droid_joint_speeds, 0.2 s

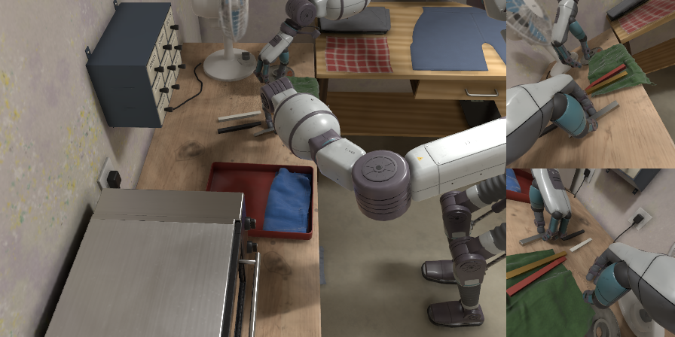R joints 88 62 -68 94 79 -49 -5, 788 -344 874, 2 1 -100, 83 56 2, 24, tips 21 36 153, 30 80 155, 6 80 155. L joints 103 22 -90 83 86 -47 -13, 767 -131 841, -1 0 -100, -32 95 1, 9, tips 22 -41 153, 29 -71 154, 6 -70 155. Torso joints 436. Base. Camera 700 984 1855, 9 -67 -74, -100 -9 -4

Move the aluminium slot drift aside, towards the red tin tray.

[0.00, 0.00, 0.00, 0.00, 0.00, 0.00, 0.00, 0.80, 0.000, 0.000, 0.000, 0.000, 0.000, 0.000, 0.000, 0.000, 0.000, 0.04, 0.02, 0.03, 0.00, 0.01, -0.04, 0.05, 1.00, 0.000, 0.000, 0.000, 0.000, 0.000, 0.000, 0.000, 0.000, 0.000, 0.000, 0.000, 0.000, 0.00]
